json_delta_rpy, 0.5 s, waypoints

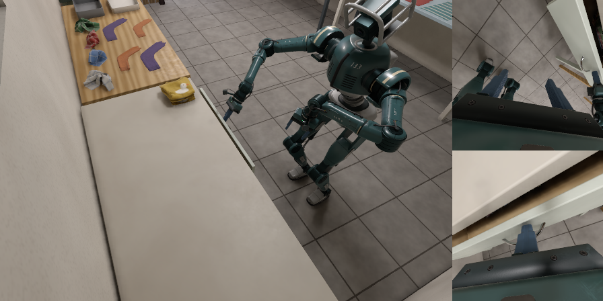R 632 -240 811, 63 10 -77, -14 -96 -24, 0. L 429 112 944, 13 -21 -97, 51 -82 25, 78. Base. Camera 1133 765 1879, -29 -57 -77, -90 44 1

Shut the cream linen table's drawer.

{"right": {"position": {"x": 8.8, "y": 0.5, "z": 0.0}, "rotation": {"roll": 0.1, "pitch": -0.2, "yaw": 0.1}}, "left": {"position": {"x": 0.2, "y": 0.1, "z": -0.1}}, "base": {"forward": 0.1, "left": 0.1, "turn_left": 0.0}}
